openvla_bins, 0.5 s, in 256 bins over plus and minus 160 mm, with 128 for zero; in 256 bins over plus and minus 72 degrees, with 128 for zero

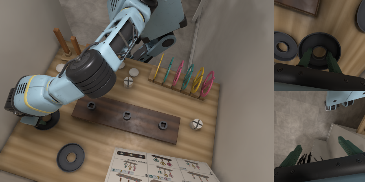R -287 -814 786, -7 38 92, 19 91 -36, 110. L -400 113 757, -8 39 92, -19 90 -40, 44. Base. Camera 834, 7 -38 -92

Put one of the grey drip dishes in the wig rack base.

128 128 128 128 128 128 255 205 93 101 124 152 182 80 128 128 128
